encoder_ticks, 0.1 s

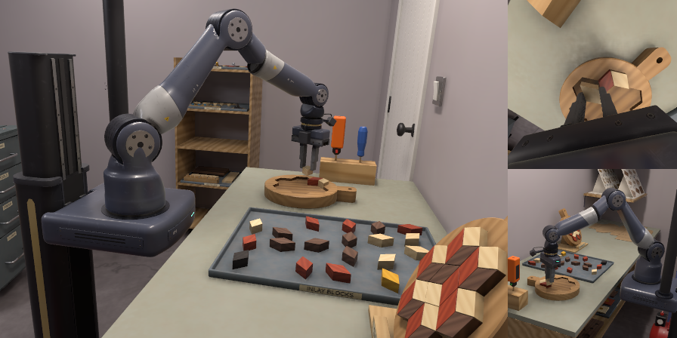R joints -43 48 66 0 66 -19, 462 373 86, 0 0 -100, 88 -47 -1, 28. Torso joints 515. Base. Camera 513 -855 404, -17 95 -27, 98 19 4
1563,2598,2794,2053,2800,1829,28,515,0,0,2048

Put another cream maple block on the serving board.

1563,2604,2793,2053,2795,1829,0,515,0,0,2048
